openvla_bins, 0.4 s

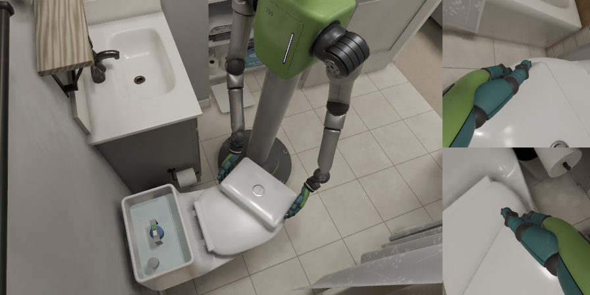R 58 161 1351, 31 95 -3, -73 26 63, 20, tips 69 88 87, 29 120 115, 5 125 124, -20 115 119, -45 100 101. L 298 265 1308, -93 16 34, -19 -98 -7, 18, tips 69 -87 86, 30 -115 117, 5 -126 123, -20 -112 120, -44 -97 103. Camera 1364, 3 -47 -88

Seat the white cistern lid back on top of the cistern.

128 123 118 128 128 128 9 128 128 128 128 126 128 128 128 128 128 129 127 129 127 129 129 123 119 128 128 128 9 128 128 128 128 127 128 128 130 129 128 126 128 129 127 127
